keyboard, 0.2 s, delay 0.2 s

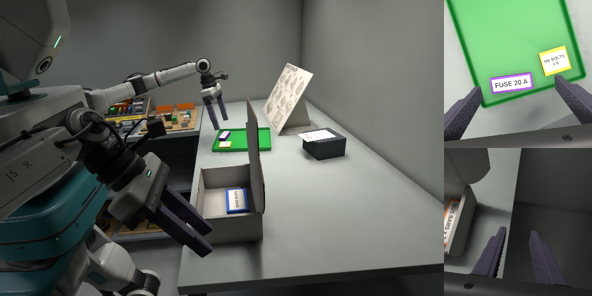R -64 326 341, 57 82 1, 2 0 -100, 39. L -40 380 1109, 20 98 -7, -30 -1 -95, 119. Base. Camera 467, -4 42 91, 100 10 0

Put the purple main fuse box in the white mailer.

-
